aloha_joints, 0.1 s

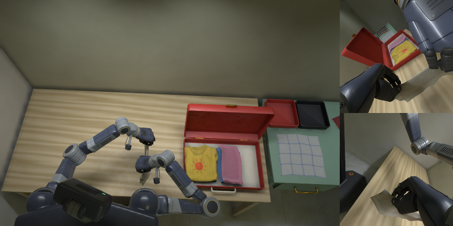R joints 84 73 -82 127 105 -78 -41, 298 -183 998, -1 0 -100, 14 99 0, 0, tips 17 43 122, 23 58 125, 4 55 124, -13 52 122, -28 54 109. L joints -11 68 -53 65 68 -77 -25, 457 -194 993, 0 1 -100, -2 100 1, 0, tips 16 -42 122, 21 -58 125, 4 -55 124, -13 -52 122, -28 -54 110. Torso joints 588. Base. Camera -108 -284 2450, 46 -2 -89, 0 -100 3
[-0.198, 1.190, -0.928, 1.139, 1.193, -1.348, -0.444, 0.00, 0.016, -0.042, 0.122, 0.021, -0.058, 0.125, 0.004, -0.055, 0.124, -0.013, -0.052, 0.122, -0.028, -0.054, 0.110, 1.467, 1.278, -1.429, 2.216, 1.836, -1.369, -0.710, 0.00, 0.017, 0.043, 0.122, 0.023, 0.058, 0.125, 0.004, 0.055, 0.124, -0.013, 0.052, 0.122, -0.028, 0.054, 0.109, 0.588, 0.000, 0.000, 0.000]

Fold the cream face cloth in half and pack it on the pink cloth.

[-0.200, 1.192, -0.927, 1.136, 1.192, -1.349, -0.444, 0.00, 0.019, -0.067, 0.110, 0.020, -0.040, 0.118, 0.005, -0.049, 0.121, -0.013, -0.052, 0.122, -0.028, -0.054, 0.110, 1.470, 1.277, -1.429, 2.216, 1.837, -1.370, -0.712, 0.00, 0.019, 0.068, 0.109, 0.020, 0.041, 0.119, 0.005, 0.050, 0.121, -0.013, 0.053, 0.122, -0.027, 0.054, 0.109, 0.588, 0.000, -0.050, 0.000]
